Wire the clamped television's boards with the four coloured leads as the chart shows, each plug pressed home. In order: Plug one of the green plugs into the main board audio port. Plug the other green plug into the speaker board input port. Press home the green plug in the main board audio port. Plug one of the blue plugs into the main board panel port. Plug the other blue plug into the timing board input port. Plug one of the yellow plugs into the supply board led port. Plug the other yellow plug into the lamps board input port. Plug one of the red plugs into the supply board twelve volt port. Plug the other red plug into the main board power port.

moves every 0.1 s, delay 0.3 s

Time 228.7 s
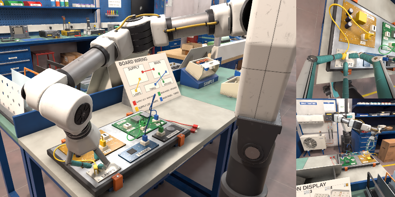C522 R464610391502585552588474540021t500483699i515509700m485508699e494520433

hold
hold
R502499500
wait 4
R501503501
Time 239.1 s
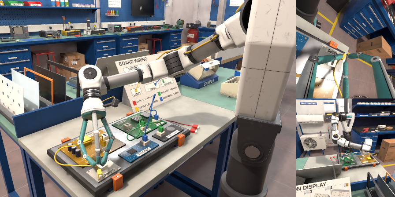C522 R467610392520568429425464444017t500485700i513507699m487508699e532554482

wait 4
R501502497t500498500i502501500m498501500
R501504495
R502508493m499501500
R502511492499500500500
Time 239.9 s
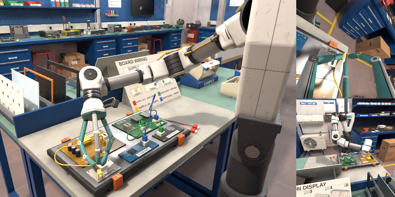C522 R466610392520567428425463445017t500484700i513507699m487508699e533555482

R503512492
R503511493
R502508495
R501506496
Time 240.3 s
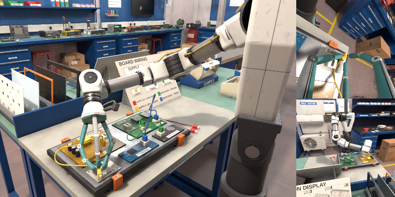C522 R467613390520566428425463445021t500483700i515508699m485509699e533557481

hold
hold
hold
hold
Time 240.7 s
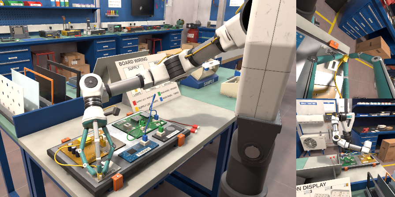C522 R467616389520566428425463445021t500483700i515508699m485509699e533558480

R500499498500496500500t500505500i496498500m504498500
R500499498500492500500
R499499497500492500500t500502500i499499500m501499500
R500499498t500506498i494496498m506496498
Rt500507497i492496497m508495497
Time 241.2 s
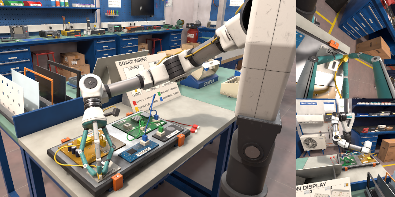C522 R467616389521566428426463444016t500486700i513507700m487508699e533558480

Rt500504498i495497498m505497498
Rm505496498
Rt500504499m505495498
R500498499
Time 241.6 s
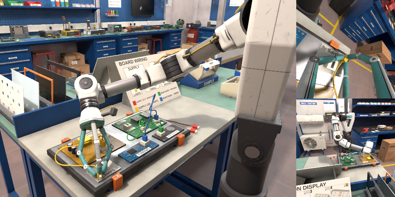C522 R468616389526566429429463440010t500489699i509505699m489507699e530557477

R500497499i496498499
R500495499m506495498
R500493498t500505499
R501491498
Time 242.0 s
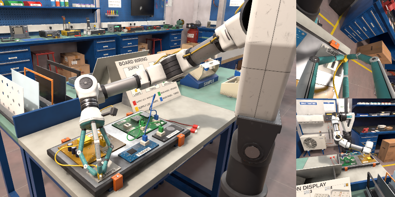C522 R468616389526566429429463440010t500488699i509505698m489507699e530557477

R501489498
Ri496498499m506494497
hold
Rt500506498m507494497
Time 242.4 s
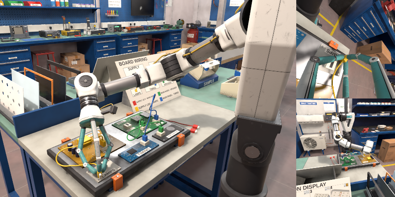C522 R467614389526566429429463440010t500488699i509505698m489507699e529556478

hold
hold
R501497499t500513495i488493495m515489493
R501495499501500501500t500522491i476486488m527482486
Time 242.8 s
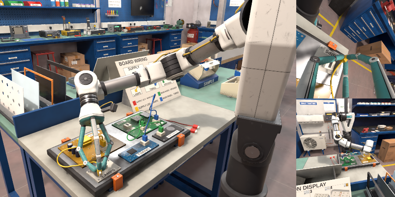C522 R468612389526566429429463440009t500488699i508505699m489506699e529556478

R501492499503499503500t500528487i469482482m535477480
R501489499506499506500t500528487i472484484m535477479
R502486498509498510500t500526489i478487487m530478482
R502484498513497513500t500525489i479487488
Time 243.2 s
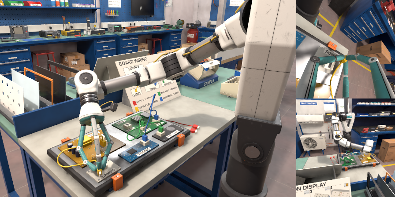C522 R468611389525566430430463440002t500491698i501501695m491507699e529555478

R504484499516496515500t500495503i511505507m493496503
R502488499513497512500t500491506i525512517m481501511
R502493499t500494505i524513516
hold
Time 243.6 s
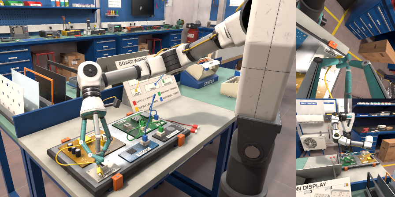C522 R468608389519576438435462434019t500504693i476488682m517500688e529551482

Rt500505499i508503505m503492498
Rt500505498i507502504m506491497
hold
Ri508503504m505492497
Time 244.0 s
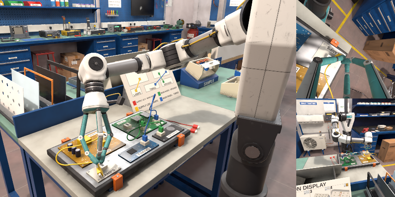C522 R468606390513583445440463429003t500493700i490495694m498506700e528546485

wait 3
R501497498t500504498i510504504m503493497
R501495498t500496499i517509505m495498498
R500494499t500489499i526514506m487503499
R500493499t500487500i528515507m485504500
R500493499m490503500
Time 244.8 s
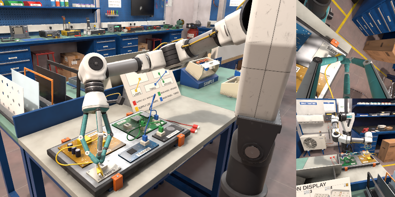C522 R468606390513582445440463429004t500492699i490496693m497506700e528546485

R501493498
Rt500499500
hold
hold
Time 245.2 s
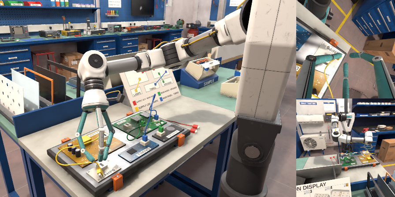C522 R468604390513583445440463429027t500480699i517510700m483510700e528545485

R500499499
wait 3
R500500499500501498500t500503500i497498500m502499500
R499501500499501496500t500503499i495497498m504498499
R498503502498503491500t500512496i484491494m516491494
R496504503497504487500t500501500i499499500m501499500
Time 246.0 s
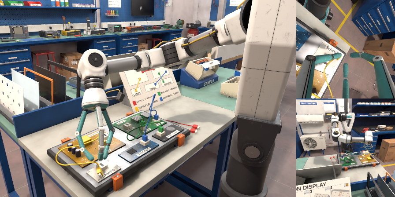C522 R468603390513582445440463429029t500479699i518510700m482510699e528545485

R494506505496506483500t500508498i489494497m510494497
R493507505495507480500t500496502i507504503m494503503
R493508506495507479500t500497502
R493508506495507478500
